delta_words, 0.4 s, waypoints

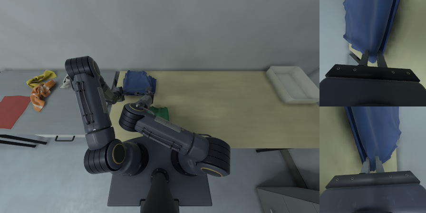R -101 755 547, -12 67 73, 12 -72 68, 15. L -304 754 544, 9 68 73, 11 72 -68, 23. Base. Head 0 62. Camera 813, 0 88 47, 100 0 0

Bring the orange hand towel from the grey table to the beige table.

R right 1 up 7 near 10 tipaway 0 open 11 L up 7 near 10 tipaway 1 open 3 B500500500
